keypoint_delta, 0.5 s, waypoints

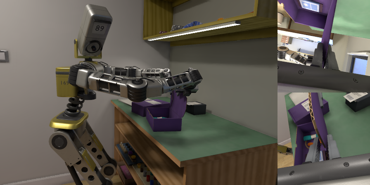R 243 193 1094, -10 54 84, 99 2 11, 18. L 224 214 1258, 7 53 -85, 100 2 10, 7. Base. Camera 400, 0 17 99, 100 -2 0

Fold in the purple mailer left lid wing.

R509475451499498501499498502 L499500501497500499506500500 B500500500
